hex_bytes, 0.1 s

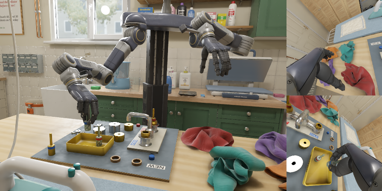R -200 231 705, 0 100 -7, 85 -4 -53, 14, tips 18 31 124, 24 59 125, 6 61 125, -10 43 56, -22 42 51. L 266 42 783, 0 100 0, -28 0 96, 96, tips 15 12 123, 21 -106 124, 4 -106 125, -13 -107 122, -28 -104 102. Base. Camera 352, 0 18 98, 100 -3 0

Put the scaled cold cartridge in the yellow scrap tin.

8017EB8D9800800800FFC800800800800800800800800800800800800800800800800800800800800800000800800800800800800800800800800800800800800800800800800
